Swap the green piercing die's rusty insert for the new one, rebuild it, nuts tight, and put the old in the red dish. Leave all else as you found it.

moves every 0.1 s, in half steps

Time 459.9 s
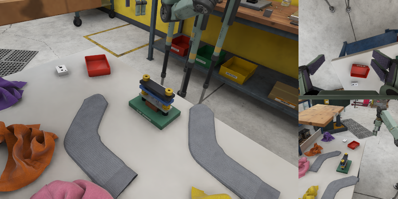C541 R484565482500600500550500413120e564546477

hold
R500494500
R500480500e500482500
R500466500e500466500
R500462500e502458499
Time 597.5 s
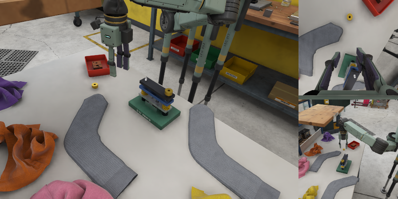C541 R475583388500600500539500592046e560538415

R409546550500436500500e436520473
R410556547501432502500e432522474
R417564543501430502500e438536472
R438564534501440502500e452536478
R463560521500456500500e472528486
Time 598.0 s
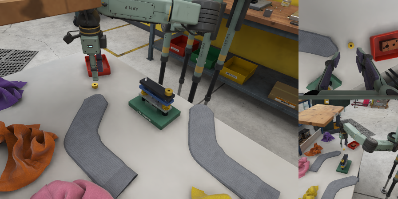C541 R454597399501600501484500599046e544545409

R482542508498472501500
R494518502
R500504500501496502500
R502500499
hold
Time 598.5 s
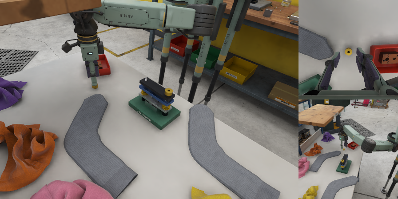C541 R452603401500600500471500596046e542547408

R500506500
R501518502
R501528502
R501532502
R500530500
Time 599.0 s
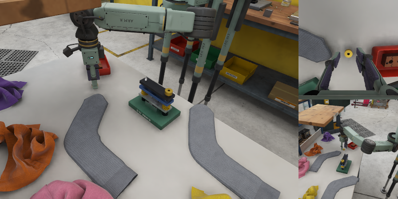C541 R452608401500600500471500596046e542549407

R500522500
R500514500
R500506500
hold
hold
R500500500500500500472
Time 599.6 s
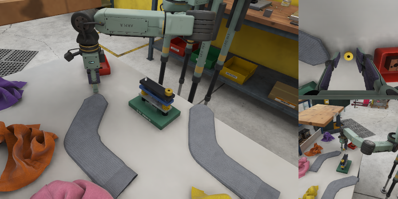C541 R452611401500600500471500596046e542550407

hold
hold
hold
hold
hold
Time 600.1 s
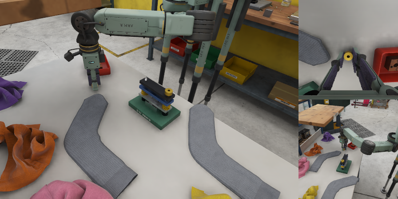C541 R452611401500600500471500596023e542550407

hold
hold
hold
hold
R502478499500492500500
R506458498500476500500
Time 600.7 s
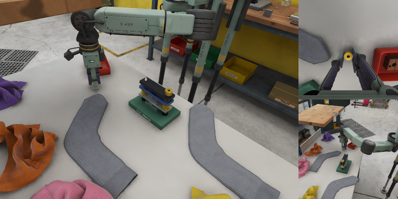C541 R452609401500600500468500595023e543550407

R517442494500444500500e515468512
R530438488500414500500e527482510
R544438481500400500500e537476515
R554444479500396500500e543482515
R560446478499394498500e548482517
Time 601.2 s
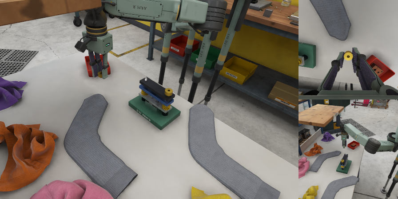C541 R462594397499600500410500544023e550543411

R566450476502394499500e550476523
R567456473502396499500e549486519
R569458474500396500500e549486521
R571462472499396498500e550476529
R573464471501396497500e547486526
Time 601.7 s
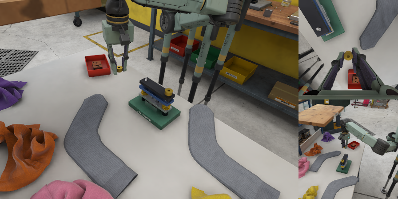C541 R480582390500600500411499455023e564539417

R571470474502396499500e545510514
R573476471500394500500e545512514
R569484472499396498500e542504519
R568490475499396498500e539504521
R552506480502408499500e531504517
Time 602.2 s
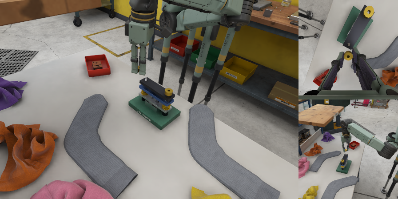C541 R498578383500600500483500402023e575540421

R537516485502426499500e525498517
R518514492500456500500e514496510
hold
R500500500500498500500
hold
hold
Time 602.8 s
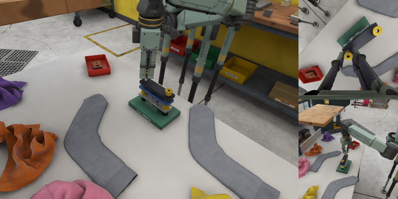C541 R501580381500600500510500400023e579540423

R500504500500496500500
R501510502500490500500
R501514502500488500500
R500514500500488500500
R499512498500488500500
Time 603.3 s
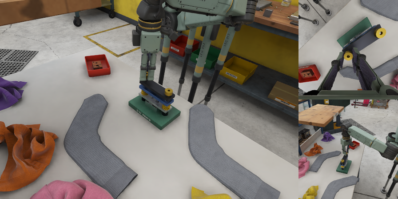C541 R502583382500600500517500402023e579540424

R500512500500488500500
hold
hold
hold
hold
R500502500
R498504501
R500500500
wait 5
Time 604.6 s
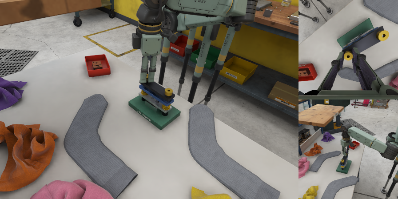C541 R502584382500600500522500403022e580540424

R500500500500544500500
R500500500500588500500
R500500500500612500500
R500500500500612500500
R500500500500612500500e499522490
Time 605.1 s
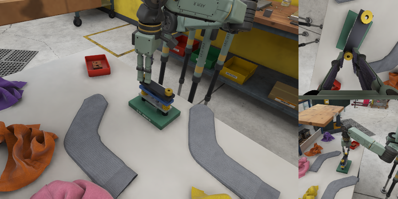C541 R502584382500600500455500411022e579546421

R500500500500612500500e501510496
R499500498500614500500e501508497
R499500498500612500500e501496502
R499500498500612500500
R499500498501612502500e499492503
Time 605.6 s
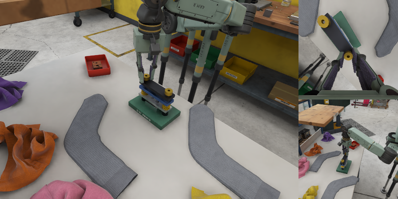C541 R502584382500600500401500489022e579548420

R499502498501614502500
R499502498500614500500e501496502
R497500499500612500500e500500500
R497500499501612502500e500500500
R497500497501614502500e501496502
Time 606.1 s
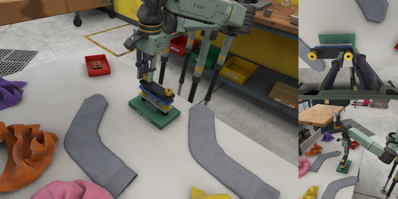C541 R502584382500600500437500578022e579548420

R497500499501612502500
R497500499501614502500e501496502
R497500499501612502500e500500500
R496500499501614502500e501496502
R496500499501614502500e500500500
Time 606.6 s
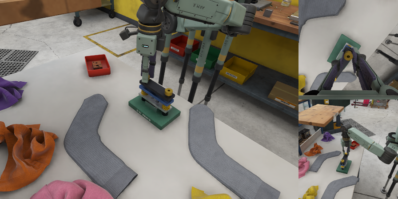C541 R502584381501600500532500595023e579547420

R496500499501612502500e499504498
R496500499501614502500e501498502
R496500501501616502500
R496500501501612502500e501496502
R498500501501612502500e500500500
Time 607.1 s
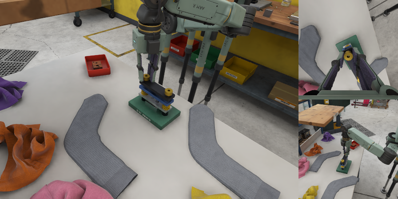C541 R502584381500600500597500525023e579548420

R498500501500614500500e501496502
R498500501500612500500e500500500
R498500501500614500500
R498500501500612500500
R498500501500606500500e498530488
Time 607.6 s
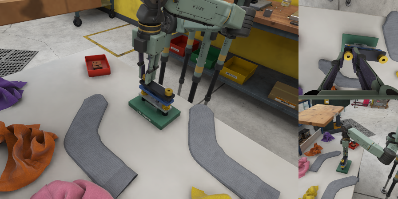C541 R502584381500600500573500432023e579550419

R498500501500568500500
hold
hold
R498500501500500500500
hold
R498500501500500500510
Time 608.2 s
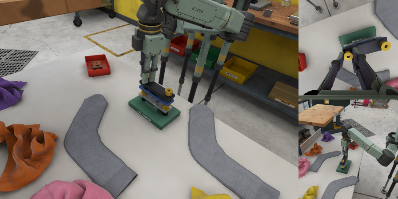C541 R502584382500600500549500413023e579553418

R498500501500500500509
hold
R500500500
R502500499500490500500
R502500499500454500500
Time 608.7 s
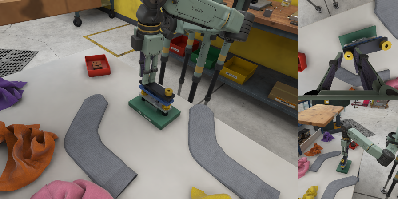C541 R501585382500600500550500414032e579552418

R500500500500414500500
R500500500500392500500e505468515
R500500500500388500500
R500500500501388502500
R499500498501388502500e503460520
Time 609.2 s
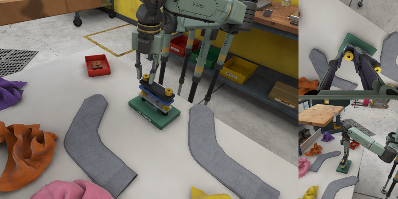C541 R501585382500600500599500483032e579545421

R500500500500386500500e500474513
R500498500500386500500e499490504
R500500500500386500500e501506497
R501500497500386500500e499502498
R500500500500388500500e499494503
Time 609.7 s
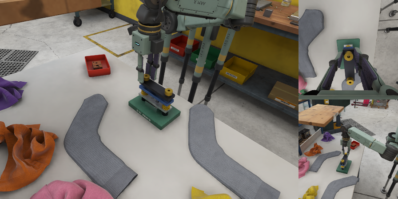C541 R502585381500600500567500575032e579542423

R500500500500388500500e500500500
R500500500500388500500e500500500
R500500500500388500500e501506497
R500500500500386500500
R500500500500386500500e502504499
